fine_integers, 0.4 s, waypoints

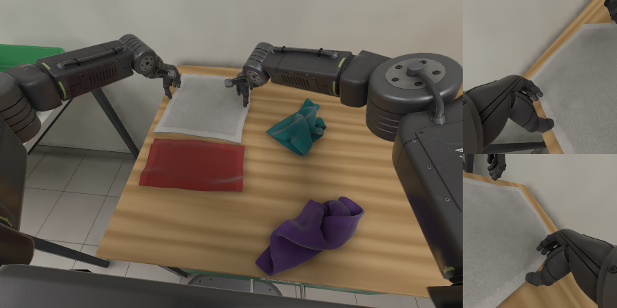R 670 28 843, -1 0 -100, 95 31 -1, 46, tips 13 10 105, 18 69 105, 4 68 105, -10 69 103, -23 70 92. L 682 259 845, -1 0 -100, -99 13 1, 46, tips 12 -10 104, 18 -69 105, 3 -69 105, -10 -69 103, -23 -70 91. Base. Head 6 55. Camera 127 9 1305, 57 6 -82, 10 -99 0
66989,2758,84338,-18378,-25410,71,4591,1267,994,10455,1770,6858,10540,366,6832,10502,-1011,6897,10260,-2320,7035,9194,68222,25911,84460,20651,-23592,-51,4609,1245,-993,10429,1769,-6867,10506,350,-6858,10507,-1032,-6902,10250,-2321,-7026,9139,0,0,0,1036,9597

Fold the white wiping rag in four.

67787,2699,81528,-18525,-25351,10,4620,1274,972,10454,1767,6875,10540,370,6837,10498,-1007,6839,10258,-2321,7050,9192,69155,25932,81455,20638,-23713,-14,4568,1253,-1041,10422,1763,-6820,10503,354,-6904,10501,-1026,-6856,10249,-2318,-7042,9136,28,68,1,936,9520
